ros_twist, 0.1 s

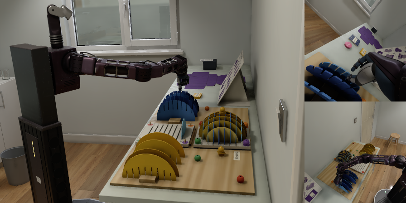R 612 -337 131, -4 -3 -100, 84 55 -5, 3, tips 18 27 104, 17 52 105, 5 33 54, -8 32 49, -18 32 46. Base. Camera -858 -1655 683, 65 70 -30, 72 -70 -6

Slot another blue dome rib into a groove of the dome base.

twist: {linear: {x: -0.001, y: -0.002, z: -0.065}, angular: {x: 0.00, y: 0.00, z: 0.00}}
gripper: {position: 0.003}
thumb: {thumb_x: 0.000, thumb_y: 0.000, thumb_z: 0.000}
index: {index_x: 0.000, index_y: 0.000, index_z: 0.000}
middle: {middle_x: 0.000, middle_y: 0.000, middle_z: 0.000}
ring: {ring_x: 0.000, ring_y: 0.000, ring_z: 0.000}
little: {little_x: 0.000, little_y: 0.000, little_z: 0.000}
cmd_vel: {linear: {x: 0.000, y: 0.000}, angular: {z: 0.00}}
